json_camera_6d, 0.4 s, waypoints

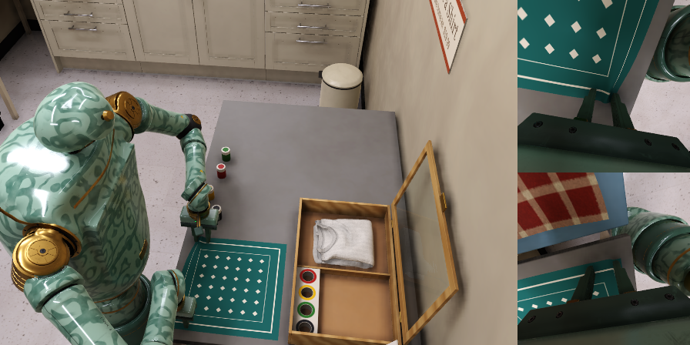R -223 416 1335, 0 66 75, -99 -11 9, 34. L -180 209 1533, 0 73 68, -99 -9 10, 28. Base. Camera 1261, -1 -69 -72
{"right": {"position": [-0.223, 0.416, 1.335], "rotation": [-0.142, 0.745, -0.652, -0.990, -0.107, 0.094], "gripper": 0.034}, "left": {"position": [-0.180, 0.209, 1.533], "rotation": [-0.135, 0.677, -0.724, -0.991, -0.093, 0.097], "gripper": 0.028}, "base": [0.000, 0.000, 0.000]}

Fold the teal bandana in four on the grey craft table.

{"right": {"position": [-0.221, 0.417, 1.336], "rotation": [-0.143, 0.750, -0.646, -0.990, -0.109, 0.092], "gripper": 0.026}, "left": {"position": [-0.178, 0.210, 1.534], "rotation": [-0.135, 0.677, -0.724, -0.991, -0.092, 0.098], "gripper": 0.022}, "base": [0.000, 0.000, 0.000]}
